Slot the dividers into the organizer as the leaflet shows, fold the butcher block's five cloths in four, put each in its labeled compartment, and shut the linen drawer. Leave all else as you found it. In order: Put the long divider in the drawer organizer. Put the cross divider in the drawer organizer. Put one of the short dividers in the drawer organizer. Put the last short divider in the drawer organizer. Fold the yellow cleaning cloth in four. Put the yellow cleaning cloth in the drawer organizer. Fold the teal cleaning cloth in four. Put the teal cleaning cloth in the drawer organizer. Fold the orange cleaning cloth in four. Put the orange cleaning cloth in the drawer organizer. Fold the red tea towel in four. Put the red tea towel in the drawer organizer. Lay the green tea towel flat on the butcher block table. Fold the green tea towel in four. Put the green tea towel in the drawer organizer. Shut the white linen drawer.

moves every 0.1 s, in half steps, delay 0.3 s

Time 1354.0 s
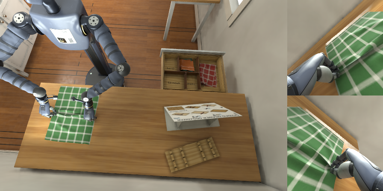C573 R329759294500600498489498401000t515537625i522552626m503552626r487547622l472549609e265684359 L401759287500600498512502599000t514463626i521450626m504449626r488453622l472451609e471685352

R499456502500502500500 L499456497
R499450502 L496450495500502500500e505468496
R498444499499504502500 L495444489497504501500
R498444499497504501500e496472499 L497442486494504501500
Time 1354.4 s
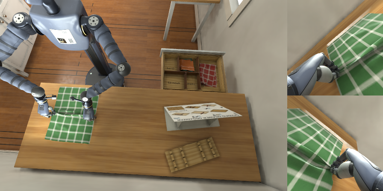C573 R328756294500600498489498401000t515538625i520552626m504552626r487547622l472549609e264683360 L402755287500600498512502599000t515462625i522449626m504449626r488453622l472451609e472684352

R498462499497504501500e494478501 L498462492497504501500
R500484500e497490501
R502500501500500500500
hold
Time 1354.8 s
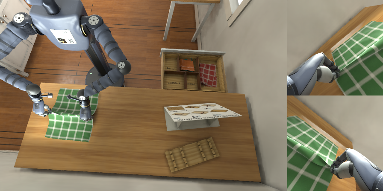C573 R328744294500600497486497401000t515538625i520552626m504552626r487547622l472549609e263678360 L401744285499600496514504599000t515462625i522449626m504449626r488453622l472451609e473677351

hold
hold
hold
R498472499494504501500 L498472492494504501500
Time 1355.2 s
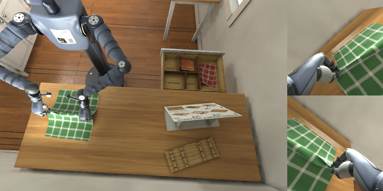C573 R328742294500600497486496401000t515538625i520552626m504552626r487547622l472549609e263676360 L401742285499600496515504599000t515462625i522449626m504449626r488453622l472451609e473676351

R497444501489506502500 L495444482489506502500
R497430501486508503500 L493428478487508501500
R497432501489508502500e498468499 L493430478487508501500
R497434498489510502500t502519493 L493434474488510504500e504470501
